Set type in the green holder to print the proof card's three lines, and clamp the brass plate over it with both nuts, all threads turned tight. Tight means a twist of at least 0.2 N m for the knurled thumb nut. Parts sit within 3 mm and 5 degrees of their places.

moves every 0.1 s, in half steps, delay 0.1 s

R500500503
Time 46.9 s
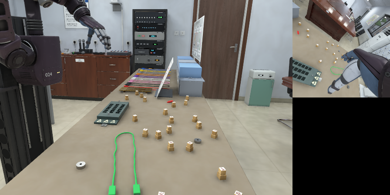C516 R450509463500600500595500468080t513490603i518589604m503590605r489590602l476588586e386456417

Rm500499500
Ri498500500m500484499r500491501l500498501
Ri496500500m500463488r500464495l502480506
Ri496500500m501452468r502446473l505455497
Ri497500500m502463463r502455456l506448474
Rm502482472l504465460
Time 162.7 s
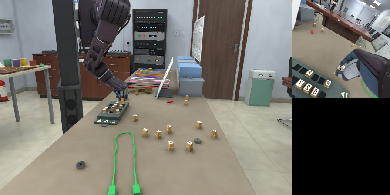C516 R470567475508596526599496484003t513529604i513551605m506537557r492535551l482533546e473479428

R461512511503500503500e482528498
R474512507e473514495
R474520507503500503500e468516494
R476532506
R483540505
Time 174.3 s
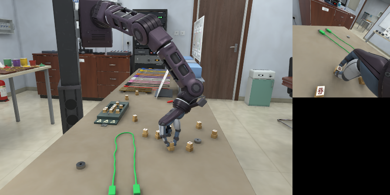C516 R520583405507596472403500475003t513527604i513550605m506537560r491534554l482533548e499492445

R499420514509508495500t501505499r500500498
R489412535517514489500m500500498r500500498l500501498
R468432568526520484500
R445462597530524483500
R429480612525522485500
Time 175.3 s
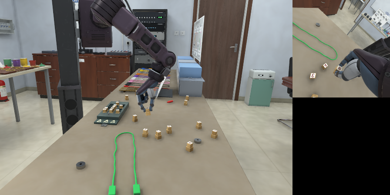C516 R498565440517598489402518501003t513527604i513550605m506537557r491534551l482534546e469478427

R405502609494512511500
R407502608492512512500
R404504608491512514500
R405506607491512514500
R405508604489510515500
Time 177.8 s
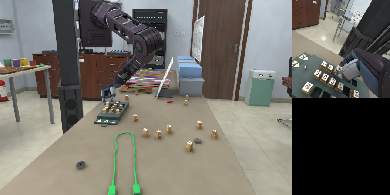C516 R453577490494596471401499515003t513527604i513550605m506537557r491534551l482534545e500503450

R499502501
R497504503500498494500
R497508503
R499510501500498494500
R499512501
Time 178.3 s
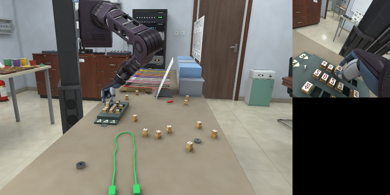C516 R452577490497596471401501514003t513527604i513550605m506537557r491535550l482534545e500504450

R499512501500498500500
R499512501
R500512503
hold
R500504503
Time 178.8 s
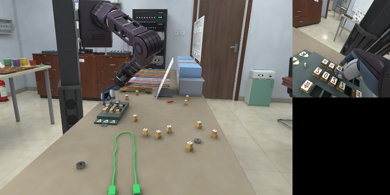C516 R452580490497596471401501513003t513527604i513550605m506537557r491535550l482534545e500506451

hold
hold
Rt501503499i500498499
Rt499500500i500500501
Rt500498500i500502500
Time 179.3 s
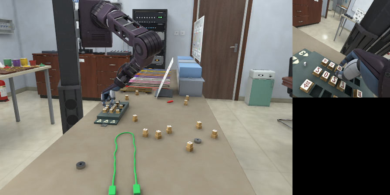C516 R452581490497596471401501513003t513527604i513550605m506537557r491535550l482534545e500506451

Rt500496500i500504500
hold
Rt500498500i500504500m500500501r500500501
Rm500500502r500500502l500499502
hold
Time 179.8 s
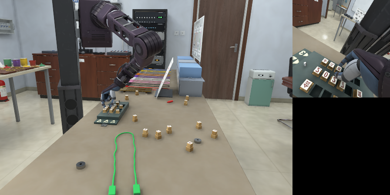C516 R452581490497596471401501513009t513524604i513554605m506537557r491535550l482534545e500506451

R500490500m500500502
R500472500r500499501
R513458493504512499500i499500500m500500502l501500501
R535452482510532499500r500499502
R562458464516552496500m499500502l501500502
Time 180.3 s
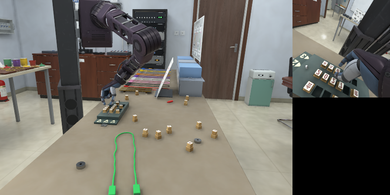C516 R454575490496596473402501518010t513523604i513556605m506537560r492534553l482533548e499503448

R584468452519560494500r500500502
R600478443520564489500m500500502
R608484441519562488500m500500501r500500501
R611490438515560486500
R614492438513558485500
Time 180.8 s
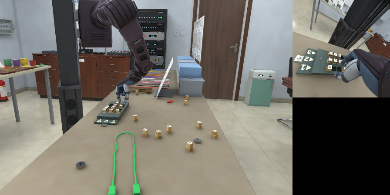C516 R475569478494599491422500562010t513523604i513556605m505536562r492534555l482533549e478480430

R614494438513558485500
R613494439512558483500
R611494438509558483500
R610496439508556482500
R611496441506556480500
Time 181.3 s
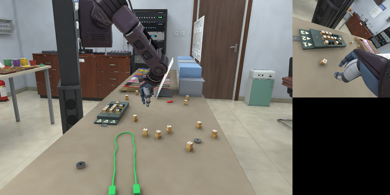C516 R502567462505600502459500591010t513523604i513556605m505536562r492534555l482533549e470475427

R610498442504556480500
R610500442502558482500
R608502443501558480500
R610504445499558479500
R610504445497558479500
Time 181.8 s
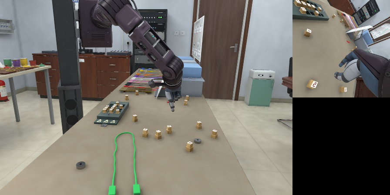C516 R529567447521598499505500600010t513523604i513556605m505536562r492534555l482533549e474477428

R608506446495558480500
R610508448492560480500
R605512452491562481500
R597518457491562481500e549524526
R578522466489556483500e547520527
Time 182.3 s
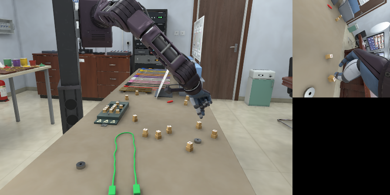C516 R555569433531593481552500586010t513523604i513556605m505536562r492534555l482533549e483482432

R552522479489544488500e532524520
R526522493492530494500e517522512
R506524500e508522509
R500518506e507516507
R498510504499500499500e504510504
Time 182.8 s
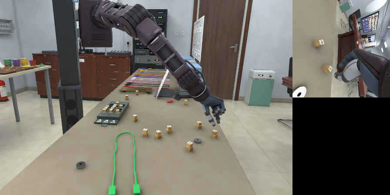C516 R564574428531589467573500568010t513523604i513556605m505536562r492534555l482533549e490486436

hold
hold
hold
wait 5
R497516503
R497532503
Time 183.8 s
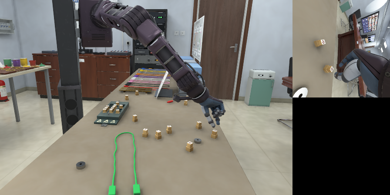C516 R564575428531589467573500569010t513523604i513556605m505536562r492534555l482533549e490487437

R498540504
R500532503
R498524504
R497516503
hold
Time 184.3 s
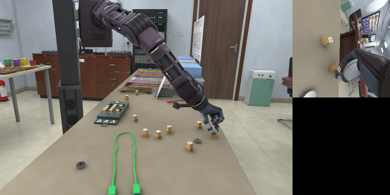C516 R564582428531589467573500569010t513523604i513556605m505536562r492534555l482533549e492493439

R499502501
hold
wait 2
Rt500504500i501494500
hold
Rt500504500
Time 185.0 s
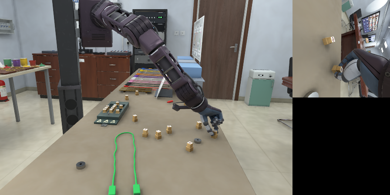C516 R564584428531589467573500569007t513525604i513553606m505536562r492534555l482533549e492495440

Rt500504500i500494500
Rt500501500i500496499
Rt500503499i500495498m500500498r500500499l500500499
R499492501t500506499i501494498m500500497r500500498l500500498
R499478501t501508498
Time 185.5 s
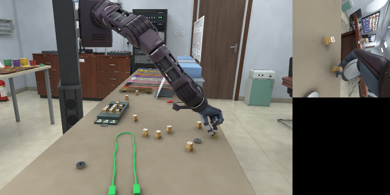C516 R564584428531589467573500569004t513526605i513549605m505537561r492534555l482533549e492495440

R499456501m500500497r500500498l500500498
R501436501
R506434503t500505499i501494498r500501498
R511450503501502499500
R513474502501504499500
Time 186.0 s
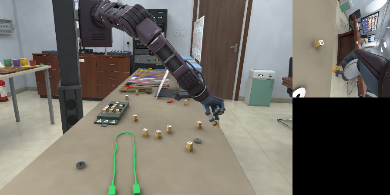C516 R565572428532589467573500568003t513527604i513549606m505537558r492534552l482533547e489486436

R510490502
hold
R500498503
hold
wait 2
B500503496
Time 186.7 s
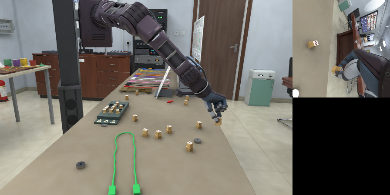C516 R566570428531589467574499567003t512527605i513549605m505537558r492535551l482533547e490485436

B498512485
Rt502506498i501495499m500500499 B497526470
B496539454
B496550441
B496558431
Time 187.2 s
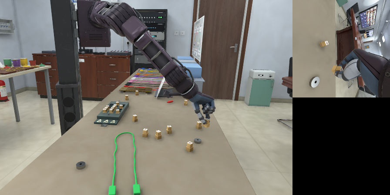C516 R551571425528589464580499560003t513527604i514549606m505537557r492535551l482533547e478484439

B496563426
B496562426
B496559429
B496553437
B496542450
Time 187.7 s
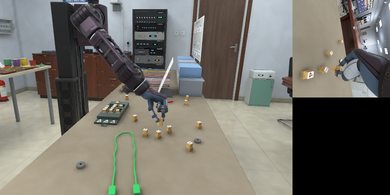C516 R509570426518589458593499538002t514528604i514549606m505537557r492535551l482533547e442485457

B497531463
B499516481
hold
Rt499505499
hold
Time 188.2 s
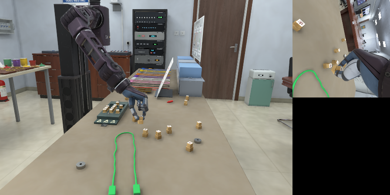C516 R495570428514589457596499529002t514528604i514549606m505537557r492535551l482533547e429485468

hold
hold
hold
hold
hold
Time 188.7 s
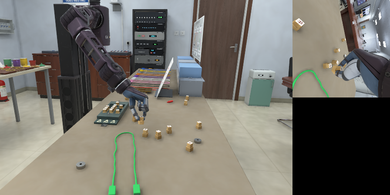C516 R495570428514589457596499529001t512528604i514549606m505537557r492535551l482533547e428485468

hold
hold
R516490499499502499500
R533482497497506494500
R555478504498512489500t502504499
R562480517498514486500
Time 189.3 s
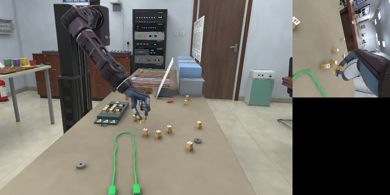C516 R497569428515589456596498528001t512528604i514548606m505537557r492535551l482533547e430485468

R550486527496514487500
R527490529498510491500
R510494529499508496500
R506492527499506496500
R503494533499506496500
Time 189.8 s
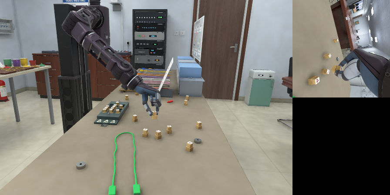C516 R507566432518586453598490519001t514528604i514548606m505537557r492535551l482533547e429489468

R497494541499506496500
R487496566500510497500
R475496591499514499500
R462496615500516500500
R448498624501516501500
